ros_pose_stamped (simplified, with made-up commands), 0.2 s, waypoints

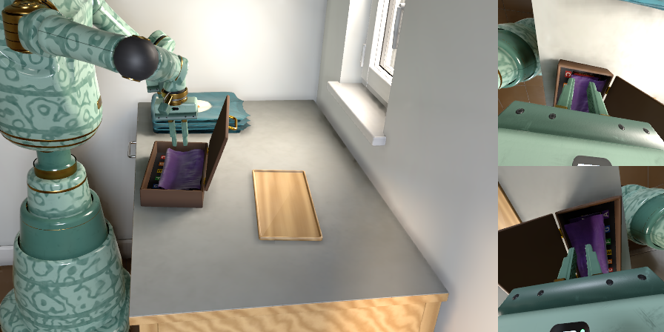R 387 -147 945, 8 2 -100, -100 5 -8, 18. L 345 104 930, 12 -2 -99, 99 -4 12, 25. Base. Camera 448 -1564 1617, 8 88 -47, 100 -7 4
right_pose: {position: {x: 0.3865, y: -0.1469, z: 0.9449}, orientation: {x: -0.687, y: 0.725, z: -0.020, w: 0.038}}
right_gripper: {position: 0.0184}
left_pose: {position: {x: 0.3454, y: 0.1044, z: 0.9303}, orientation: {x: 0.720, y: 0.691, z: 0.038, w: 0.048}}
left_gripper: {position: 0.0249}
base: {forward: 0.0000, left: 0.0000, turn_left: 0.000}

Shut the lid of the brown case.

right_pose: {position: {x: 0.4267, y: -0.1308, z: 0.9784}, orientation: {x: -0.687, y: 0.726, z: 0.003, w: 0.032}}
left_pose: {position: {x: 0.3441, y: 0.1515, z: 0.9532}, orientation: {x: 0.720, y: 0.692, z: 0.037, w: 0.045}}
base: {forward: 0.0000, left: -0.0001, turn_left: 0.000}
